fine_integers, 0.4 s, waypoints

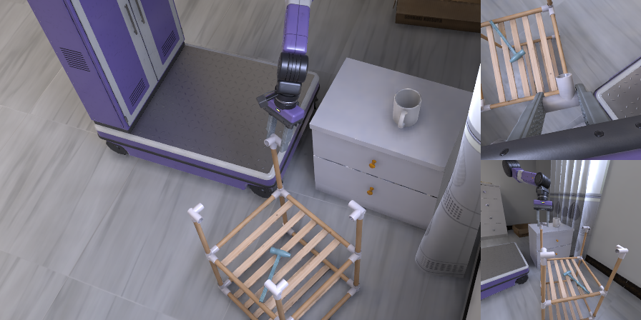R 461 -335 556, -13 -30 -94, -92 40 0, 45. Camera 959 -1265 2018, -32 47 -82, 91 39 -13
46141,-33525,55613,15591,-23823,2626,4550

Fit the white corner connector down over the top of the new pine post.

45985,-33983,55380,16438,-25136,1318,3598
